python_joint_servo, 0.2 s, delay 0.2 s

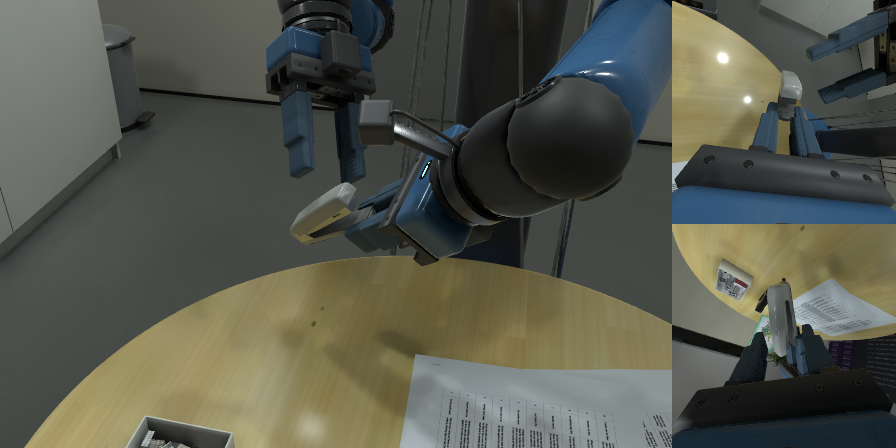R joints -2 -3 128 14 -79 -45, 536 -147 185, 70 26 -67, -62 69 -38, 46. L joints -16 50 40 48 -103 108, 581 -96 157, -42 -64 -65, -90 21 38, 19. Torso joints 623. Camera 1100 5 499, -81 -21 -54, -25 97 0
right.servo_j([-0.037, -0.051, 2.231, 0.239, -1.373, -0.794])
right.gripper.move(0.046)
left.servo_j([-0.278, 0.867, 0.698, 0.841, -1.796, 1.884])
left.gripper.move(0.019)
torso.move(0.623)

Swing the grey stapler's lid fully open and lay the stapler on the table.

right.servo_j([0.114, 0.133, 2.099, 0.577, -1.654, -0.875])
left.servo_j([-0.276, 0.855, 0.704, 0.838, -1.767, 1.582])
left.gripper.move(0.000)
